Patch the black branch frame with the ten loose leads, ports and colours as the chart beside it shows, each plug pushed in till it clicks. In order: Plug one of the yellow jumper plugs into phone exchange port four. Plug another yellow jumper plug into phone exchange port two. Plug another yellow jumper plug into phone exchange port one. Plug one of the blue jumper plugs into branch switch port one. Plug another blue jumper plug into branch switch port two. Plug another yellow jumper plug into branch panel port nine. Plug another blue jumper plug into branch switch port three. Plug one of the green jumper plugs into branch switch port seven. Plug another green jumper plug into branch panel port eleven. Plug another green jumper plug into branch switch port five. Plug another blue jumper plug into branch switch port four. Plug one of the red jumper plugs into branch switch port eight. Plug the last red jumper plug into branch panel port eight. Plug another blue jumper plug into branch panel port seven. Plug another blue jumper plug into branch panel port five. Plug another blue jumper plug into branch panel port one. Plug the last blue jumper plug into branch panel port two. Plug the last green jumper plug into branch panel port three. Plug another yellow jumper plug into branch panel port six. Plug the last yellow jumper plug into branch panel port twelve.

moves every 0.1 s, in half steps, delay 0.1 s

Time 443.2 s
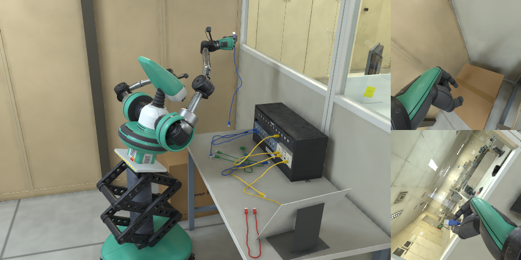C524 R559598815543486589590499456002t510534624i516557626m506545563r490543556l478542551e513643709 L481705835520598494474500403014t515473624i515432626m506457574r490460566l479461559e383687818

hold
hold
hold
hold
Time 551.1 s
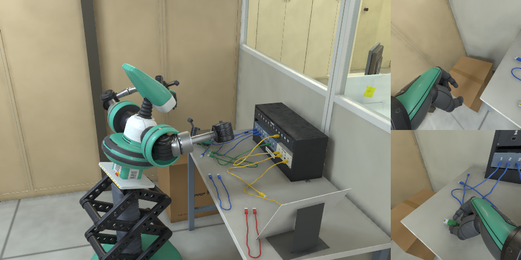C524 R509750761472577558588496547006t515532624i516561626m507544575r490541566l479539559e536682651 L468705796520598494474500403014t515473624i515432626m506457574r490460566l479461559e371687779

R499504502t500504500i500495500
R500504500t500505499i501494498m500500499r500500499
R500506500t501514495i503486494m500500497r500500497l500500498
Rt502522491i504478490
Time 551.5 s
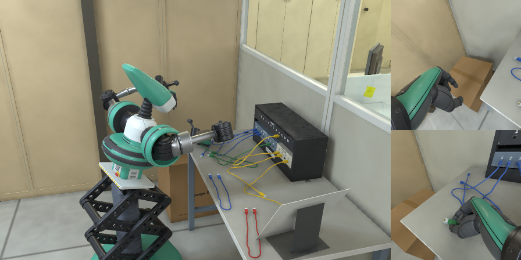C524 R509750761472576558588496547003t516533625i516558626m507544574r490541566l479539559e536682652 L468705796520598494474500403014t515473624i515432626m506457574r490460566l479461559e371687779

R500504500t501523490i504478489m500500497r500500497l501500497
Rt501524491i503477490m500500497r500500497
Rt501523491m500500497r500500497l501501498
Rm500500497r500500497l500501498
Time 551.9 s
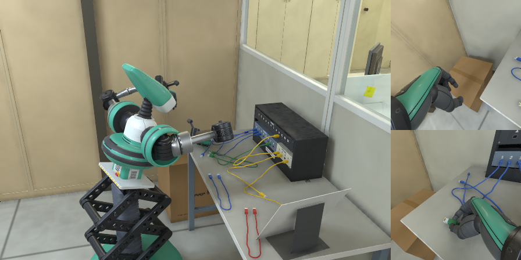C524 R509751762472576558588496547001t516534624i516557625m507544570r490541562l479540556e536683652 L468705796520598494474500403014t515473624i515432626m506457574r490460566l479461559e371687779

R500500500m500500497r500500497l500500498
R500490500t501523491m500500497l500500498
R504476498m500500497r500501497l500501498
R513458492500506500500t501517494i503483493m500500497l500501498
R528448481500514500500t501510497i502490496m500500497l500501498
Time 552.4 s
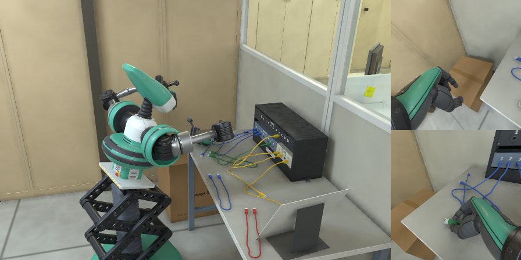C524 R509749761472576558588496547001t515535624i516557625m507544566r490541558l479541553e536681651 L468705796520598494474500403014t515473624i515432626m506457574r490460566l479461559e371687779

R552442468500524500500r499501499
R574442454500534500500i502489496m500501498
R593446441500544500500t501513496i502487495r499501499e507468449
R603452431500552500500t502515495i503484494r500501499e505470447
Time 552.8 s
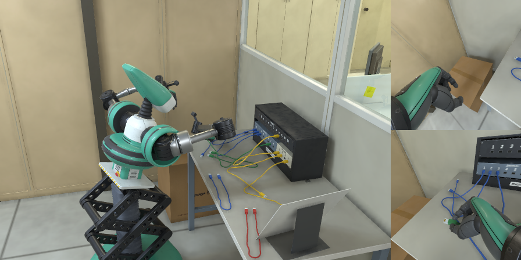C524 R519737755482576562595496532002t515534624i516558625m507544563r490542556l478542551e538675644 L468705796520598494474500403014t515473624i515432626m506457574r490460566l479461559e371687779

R605452425500554500500t502518494i503482493e504472446
R605454420498554499500t502520493i503480492e504480446
R603454416498554499500t503522492i503478491e500478451
R601452412498556499500t504523491i504477490
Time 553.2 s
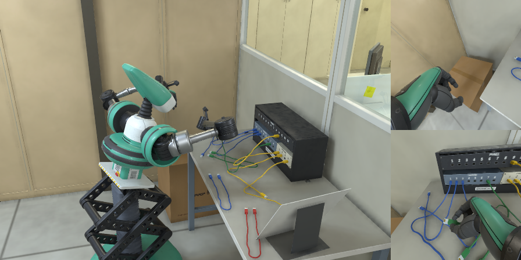C524 R542727740505576565600496496002t514534624i516558625m507545562r490543556l478542551e539670632 L468705796520598494474500403014t515473624i515432626m506457574r490460566l479461559e371687779

R598452410498556499500
R595452408498558499500
R591452405498558499500
R588450403501558498500
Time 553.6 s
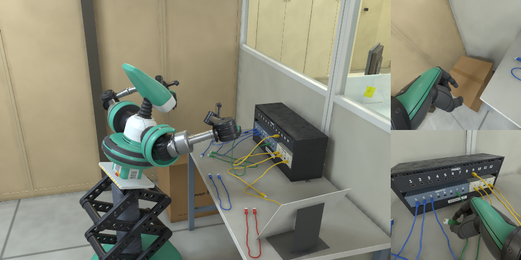C524 R563718722530576557591496458002t514535624i516557625m507545562r490543556l478542551e538666623 L468705796520598494474500403014t515473624i515432626m506457574r490460566l479461559e371687779

R585450401501558498500e492484473
R582448398498560499500
R577446395498562499500
R574452398498560499500
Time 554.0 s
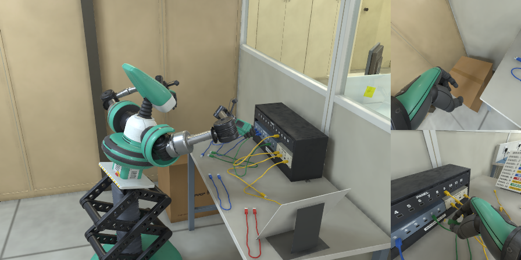C524 R581707701550576541567496426002t514535624i516557625m507545562r490543556l478542551e537664616 L468705796520598494474500403014t515473624i515432626m506457574r490460566l479461559e371687778

R570462408498554499500
R565478426498544499500
R557500450498532499500
R551518473498520499500
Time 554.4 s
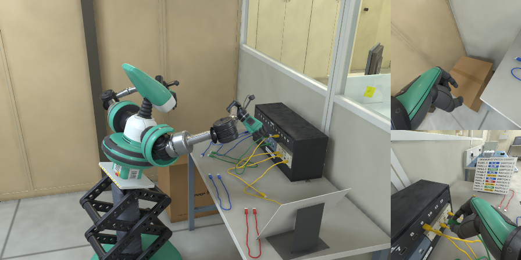C524 R596700681562576520535496407002t514535624i516557625m507545562r490543556l478542551e536663614 L468705796520598494474500403014t515473624i515432626m506457574r490460566l479461559e371687779

R543532491498510499500
R532534500t503517494i503483493
R519524504t503515495i503485494
R510512502t502512496i502487495
